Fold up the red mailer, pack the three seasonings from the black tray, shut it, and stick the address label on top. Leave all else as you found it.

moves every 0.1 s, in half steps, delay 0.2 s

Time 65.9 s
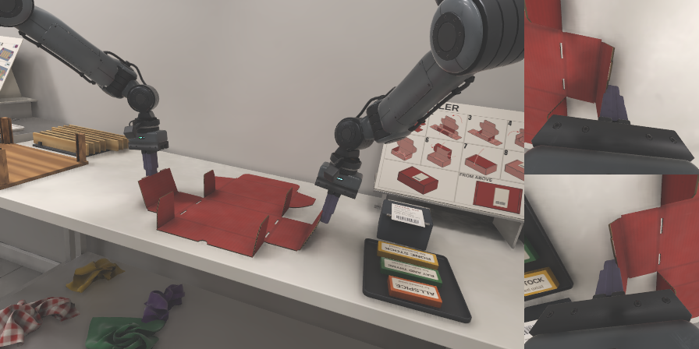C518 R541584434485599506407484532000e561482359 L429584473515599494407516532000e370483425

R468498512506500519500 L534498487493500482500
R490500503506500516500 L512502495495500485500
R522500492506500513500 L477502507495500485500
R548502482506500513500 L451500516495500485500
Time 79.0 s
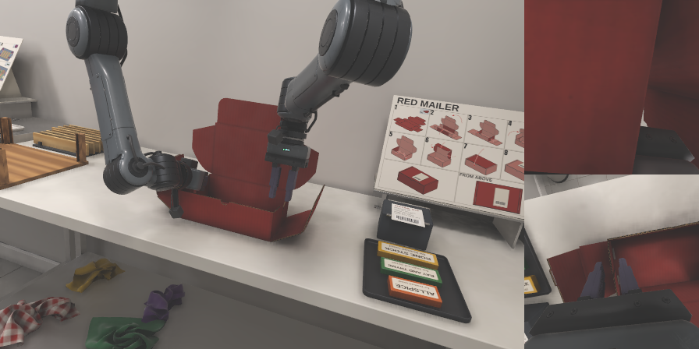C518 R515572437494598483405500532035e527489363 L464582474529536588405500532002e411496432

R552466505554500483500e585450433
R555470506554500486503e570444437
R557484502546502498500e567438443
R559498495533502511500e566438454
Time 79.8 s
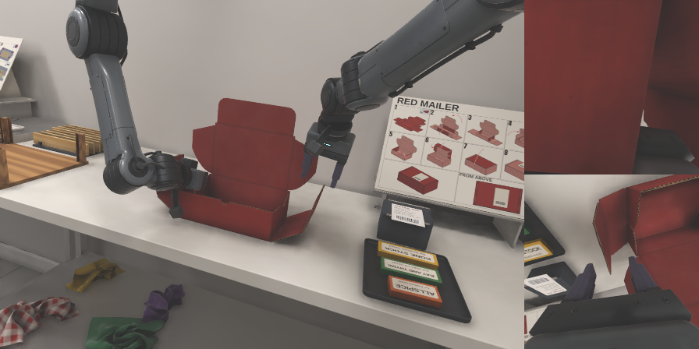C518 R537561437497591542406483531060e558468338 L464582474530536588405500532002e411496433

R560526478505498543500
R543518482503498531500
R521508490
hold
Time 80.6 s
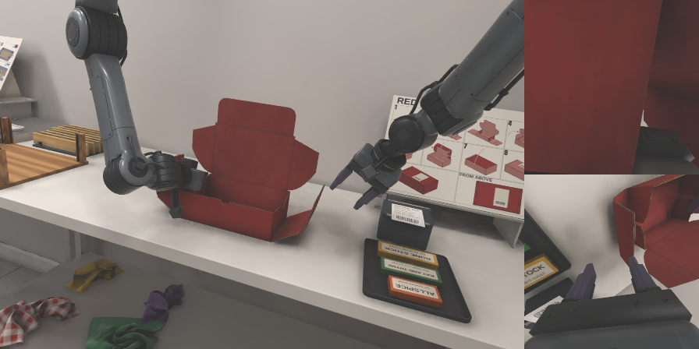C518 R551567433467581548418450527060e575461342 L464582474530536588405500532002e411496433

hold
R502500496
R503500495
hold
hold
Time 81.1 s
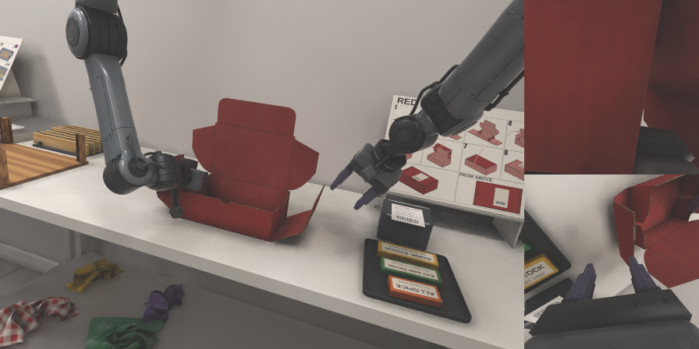C518 R552567433467581548418450527060e575461342 L464582474530536588405500532002e411496433

hold
R499512498496494511500
R496526498493488522500
R497538500488482532500
R494548500483478541500
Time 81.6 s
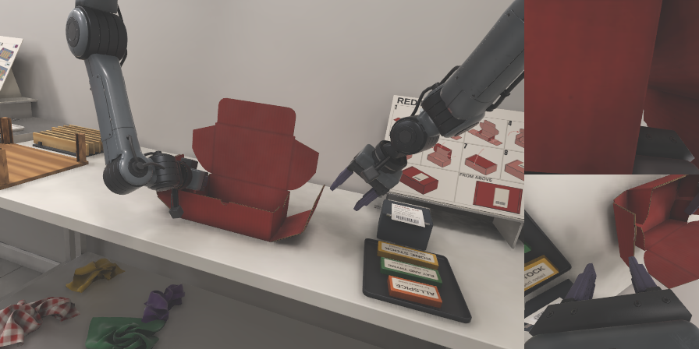C518 R551569432463581546419448526060e576462344 L464582474530536588405500532002e411496433

R485550505485478544500
R470548508488480542500
R443542517493486532500
R420536529500494521500
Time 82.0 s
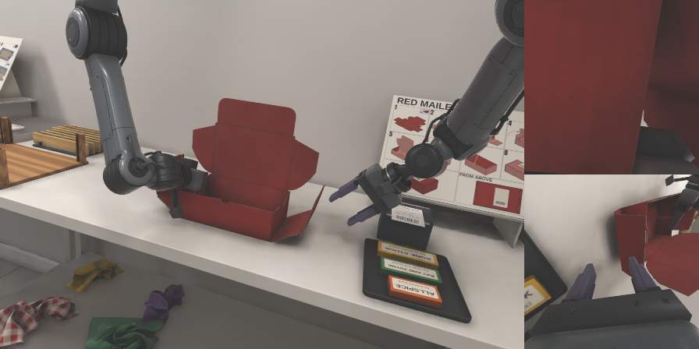C518 R550578433436570531433429521060e581473365 L464582474530536588405500532002e411496433

R404522527502498511500
R406498528500500503497
R428482520498500494500
R454478511497500490500
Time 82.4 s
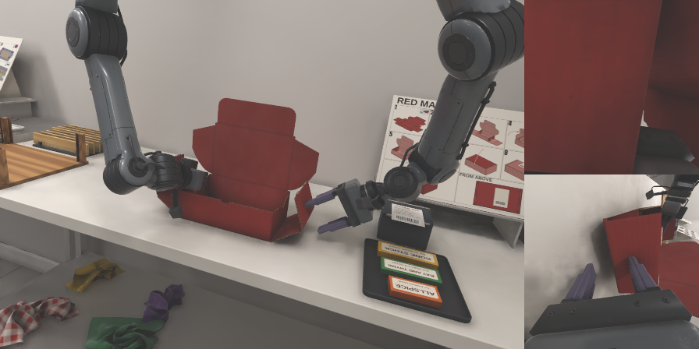C518 R534585439422557526446418518060e575483382 L464582474530536588405500532002e411496433

R468480506494500484500
R465484509493500477500
R462488511492500475500
R462494511492500475500
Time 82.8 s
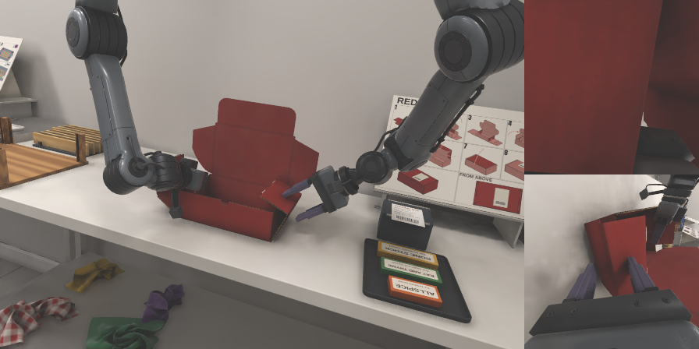C518 R522581443426563524440422521057e571483374 L464582474530536588405500532002e411496433

R467500510492500472500
R474504507491500471493
R484508506493504461500
R495514507500508448500
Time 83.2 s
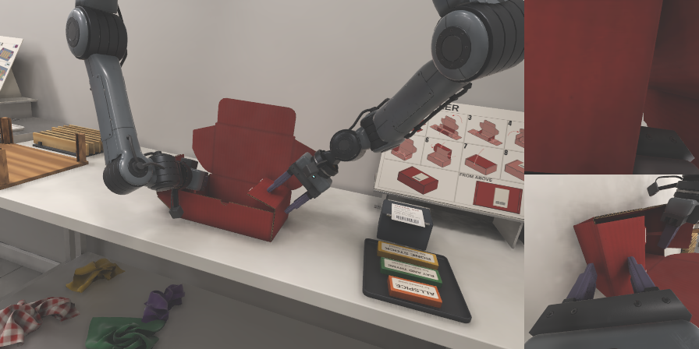C518 R514580445441578520426437525057e567484370 L464582474530536588405500532002e411496433

R498516507506510442500
R501520507514510451500
R499528508523508465493
R503536510529508470492
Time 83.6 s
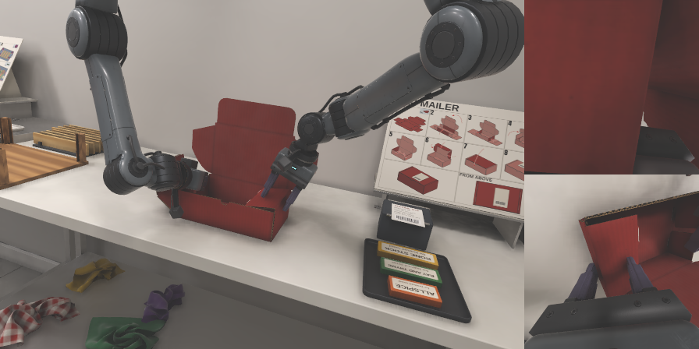C518 R513582447475595521410469530051e562485367 L464582474529536589405500532002e411496433

R502536511535508470500
R506532513539506466494
R515524511532502457496
R522516507519498452461
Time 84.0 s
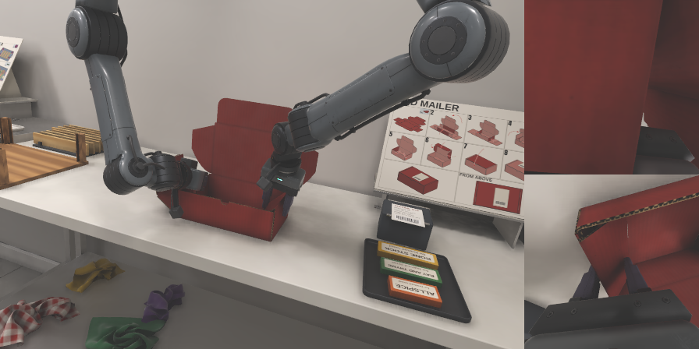C518 R514588449501592539406487532044e558487367 L463582474529536589405500531002e411496433

R521506503508498464500
hold
R513502500502500493500
hold
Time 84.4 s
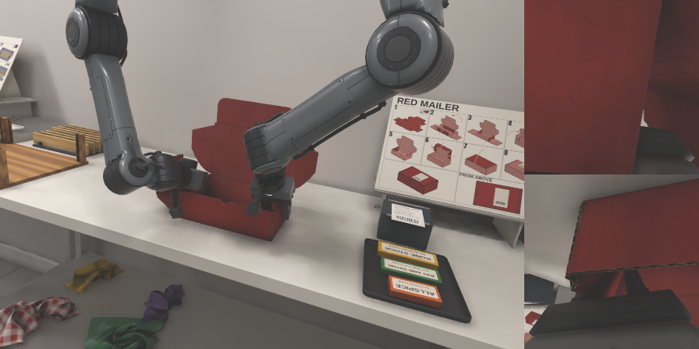C518 R516591450526581553406510532040e545492372 L463582474529536589405500531002e411496432

hold
hold
R498506504500502497500
R504506502
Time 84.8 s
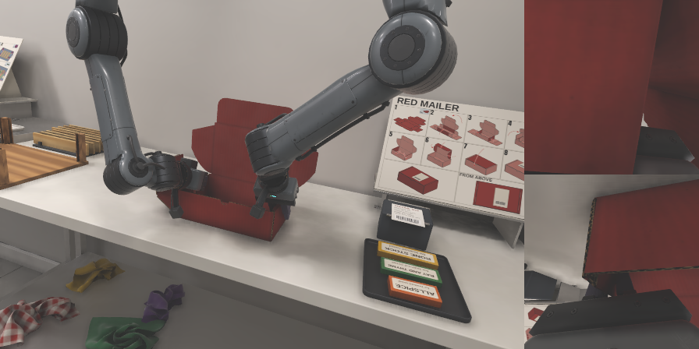C518 R519591449526580554405510531018e547491371 L463582474529536589405499531002e411496433

R506508500498502489500
R507508499496502480500
hold
R506508500498502486500
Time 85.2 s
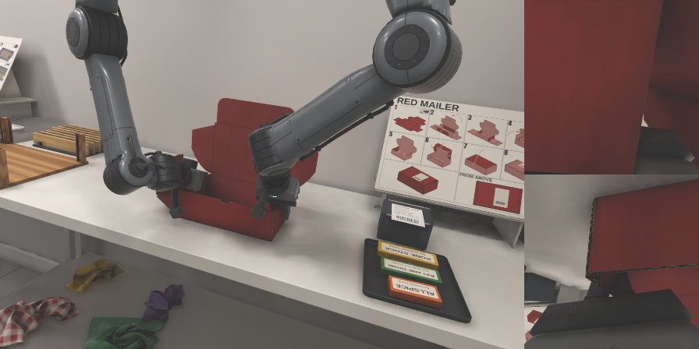C518 R519591449525580554405509531015e547491371 L463582474529536589405499531002e411496432

hold
hold
R506514500497502484507
R506520500496502483500
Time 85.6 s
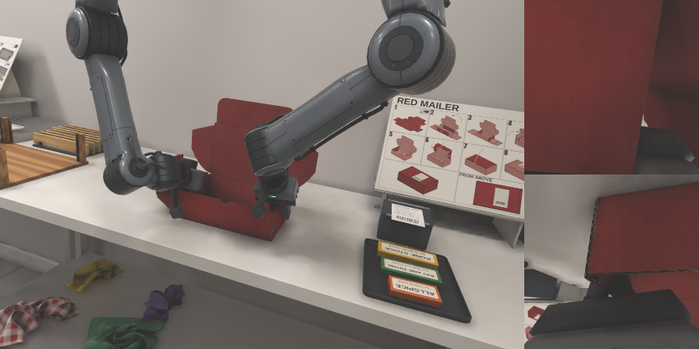C518 R519591449528580553406512530016e546491371 L463582474529536589405499531002e411496432

R506528500496502483507
R506534500496502483507
R506542500497502484507
R503540500497502487507
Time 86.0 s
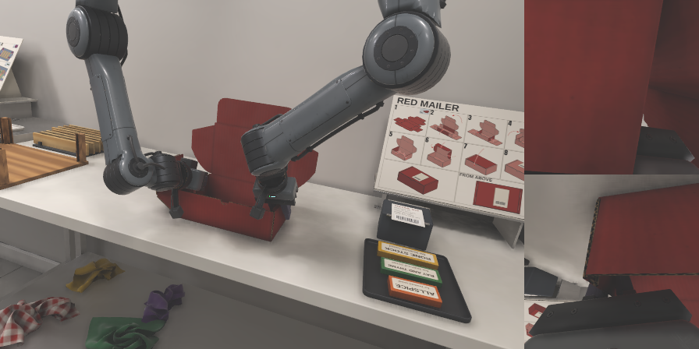C518 R519591449530580553406515530018e544492372 L463582474529536589405499531002e411496432

R503536500499500490507
R501528502502500493507
R501512504505500496500
R501498504509500498500
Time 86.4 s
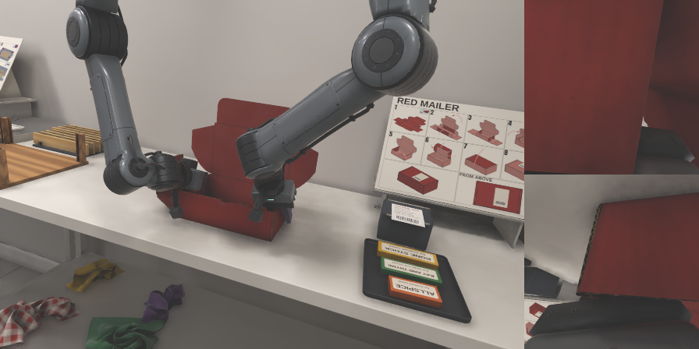C518 R520593449533580550407520531024e541493374 L463582474529536589405500531002e411496432

R501496504509500498500
R501498504
hold
hold
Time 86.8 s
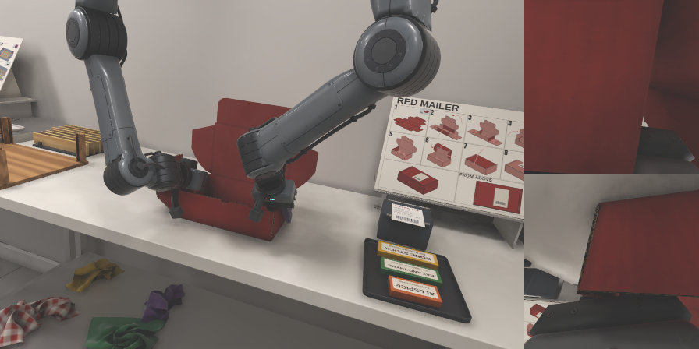C518 R520593449532580550407518532023e542493373 L463582474529536589405500531002e411496433

R500500503503498497507 L500506494502502499521
hold
hold
R501502502
hold
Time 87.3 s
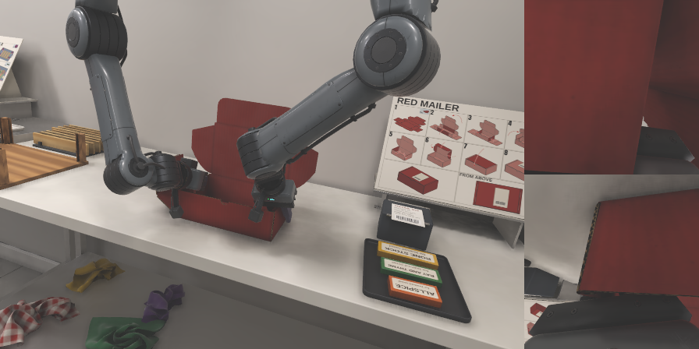C518 R520593449533579551407518532022e542492373 L463582474529536589405500531002e411496433

L499504496
L500502494
L508500493
L510496487500500500500e497500484
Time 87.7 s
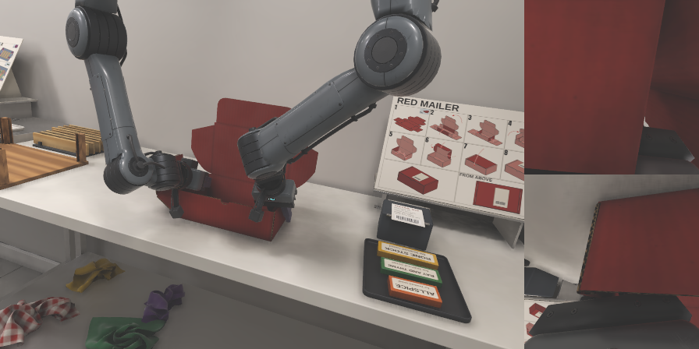C518 R520593449532579552407517531022e542492373 L464582474529537588405500532023e411496433

L504482483491500502500e457496502
L495466488485498505533e433492523
L489458496480500507500
L484456493472500508500
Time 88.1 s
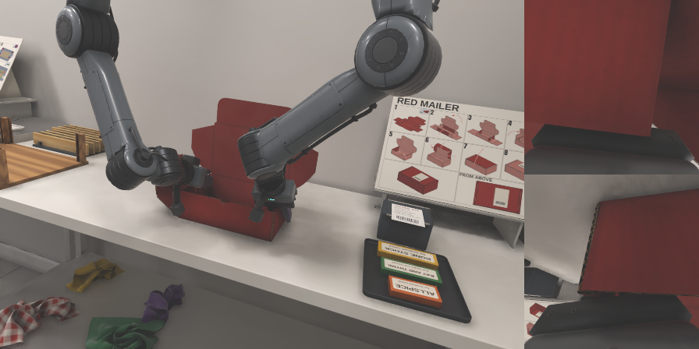C518 R520593449532579552407517531021e542493373 L465579471529542586405500532023e406496433

L477456491469500510500
L468456490464500513500
L447454493452500515500e400452546
L435454498448500513504e387434547
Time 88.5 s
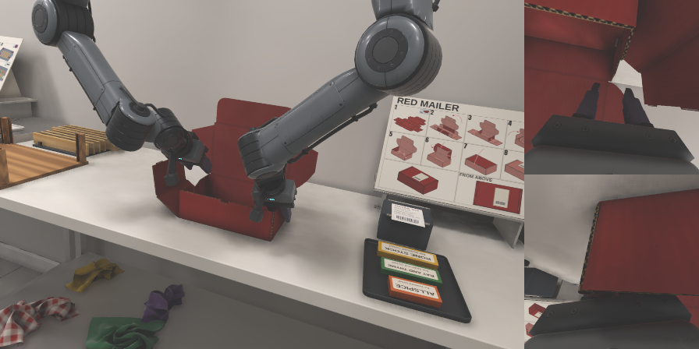C518 R519593449532579552406517531021e543492373 L461570469525562574405499532050e389492443

L439466502456502504500e397422554
L447482506464504494500e406412562
L446492507467502492500e412402554
L438506514469502479500e415392539
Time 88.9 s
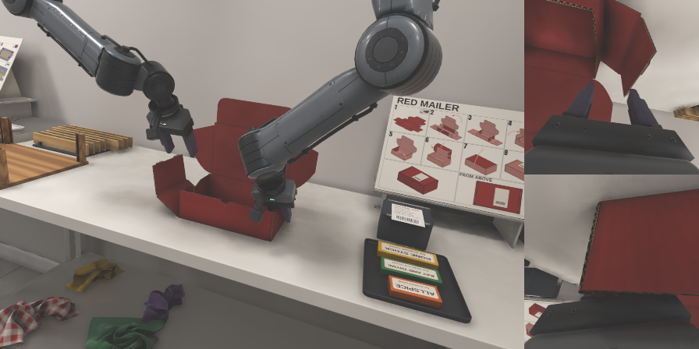C518 R519593449532580552406517531021e542492373 L448561469521585548405505532060e367478454

L430528520470504459500
L428538520470504452500
L436532518474504457500
R503502500502502496500 L455522512481502469500
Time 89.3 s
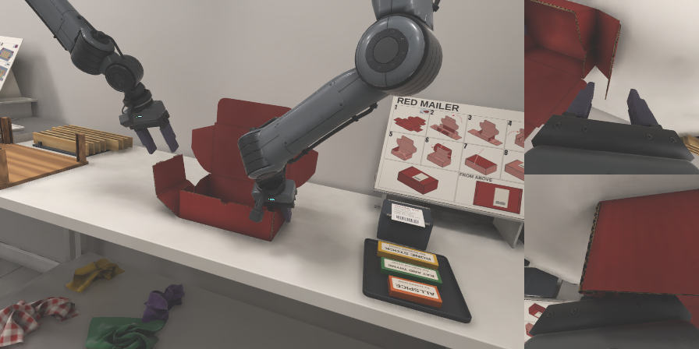C518 R519593449532580552406517531021e543492373 L434564473540587528410531531060e349456463

L477512504
hold
hold
hold
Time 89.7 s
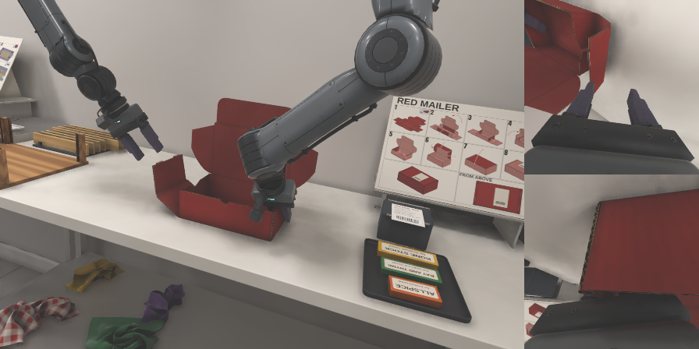C518 R519593449532580552406517531021e543492373 L426567475555581519418550528060e344448464

hold
L502512499489506493500
L502526499481512487500
L501538502470518481500
L503548497461522476500
L516552497461522473500
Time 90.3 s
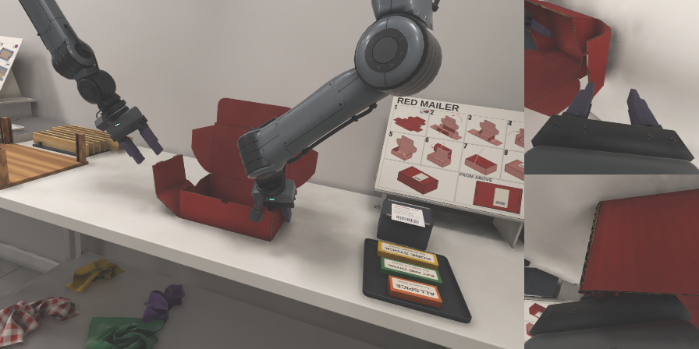C518 R519593449532580552406517531021e542492373 L427570475560580510422555528060e346450465

L533552490464520473500
L562546481476512478500
L587536473488504484500
L595514466e545538501
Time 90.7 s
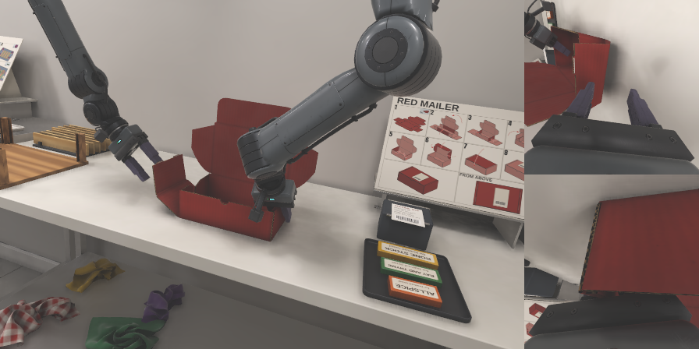C518 R519593449532580552406517531021e542492373 L430581473573564478439577520060e358463471

L587492470502500499497
L561480479502500506500
L541476486503500513500
L531480490506502519500
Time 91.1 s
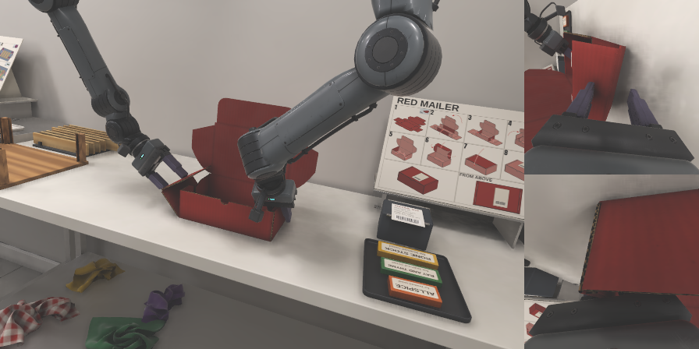C518 R519593449532580552407517531021e542492373 L449584467578557474446582518060e368472471

L536484487508502522496
L539490487509500526500
L536494487508500528500
L532500491509500526500
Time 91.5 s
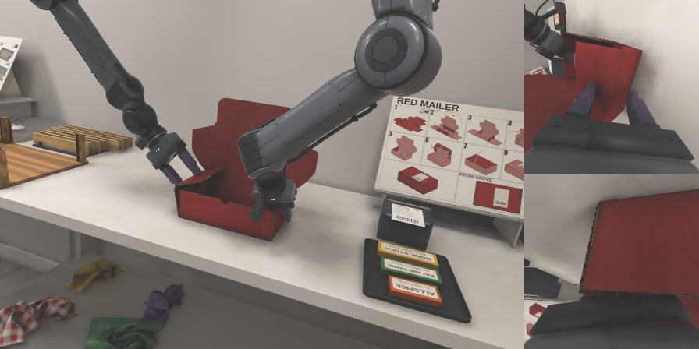C518 R519593449532579552407517531021e542492373 L458580464570568476436574521056e367470473

L523506493513500531494
L516512500526494543500e535520507
L512516505541490551493e547532499
L509526511551488541500e551540485
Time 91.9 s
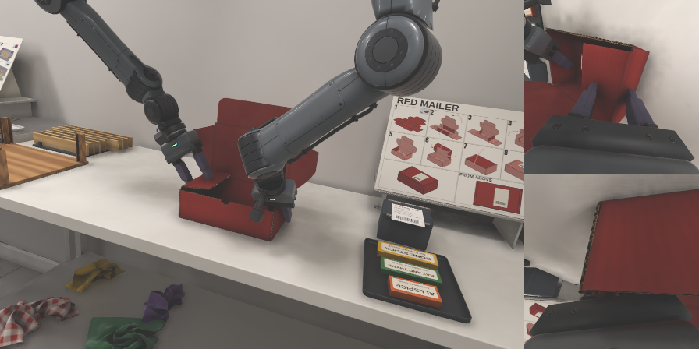C518 R520593449532579552407517531021e543492373 L464580462553583483421555526051e371472474

L509536511552488521500e555540482
L503542510553488510497e573536496
L500540516554492504500e593538501
L497530521552496508496e600538491
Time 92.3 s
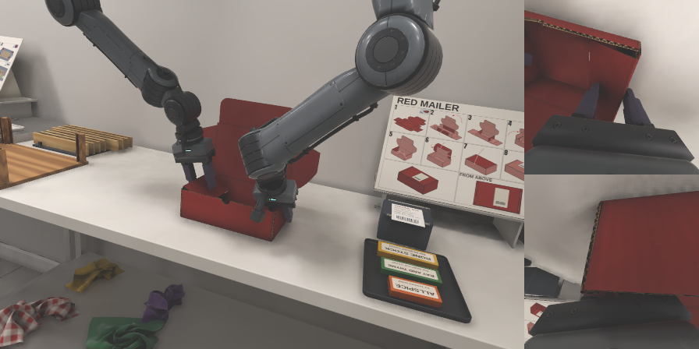C518 R520593449532579552407518531021e543492373 L465585464525595519407518531045e381479473

L487520522547500521500
L484510519535502525461
L488504510519500516500
hold
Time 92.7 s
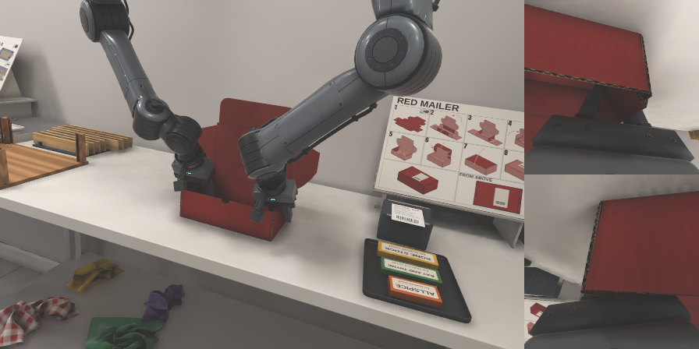C518 R520593449532579552407518531021e542492373 L464591467515583553405497532039e401486471

L507504502
L504506502
L500506503504496502500
L497506505504496505500
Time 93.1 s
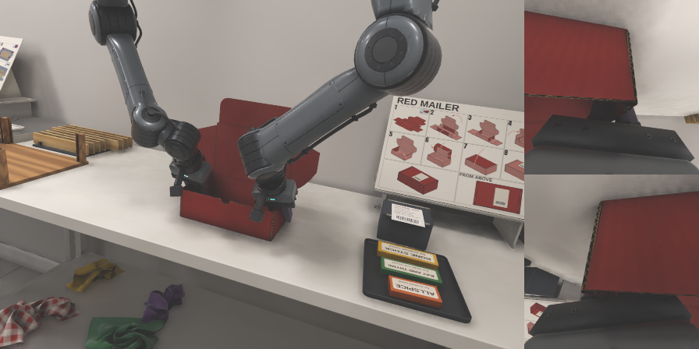C518 R520592449532579552407518531021e543492373 L462590469512581558406490533017e404487471

L494508505509496513500
L494508505510496518500
hold
L494508505508496512500
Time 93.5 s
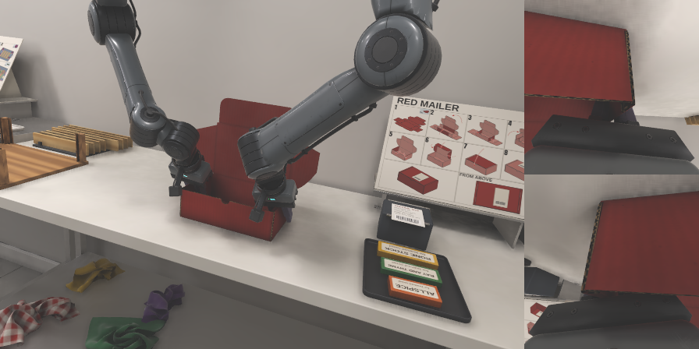C518 R520592449532579552407518531021e542492373 L461591469512581558406490533016e404487471

hold
hold
L497514505507496515507
L497520505509496516500
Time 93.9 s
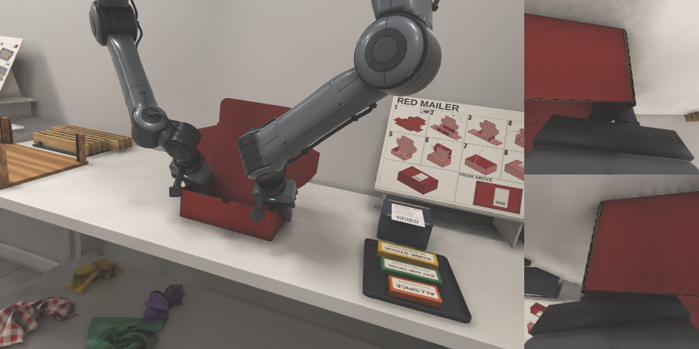C518 R520592449533579552407518531021e542492373 L461591469511580559406488533016e404487471

L498528504509496516507
L497536503509496516507
L498540504506496513507
L500536503507496508507
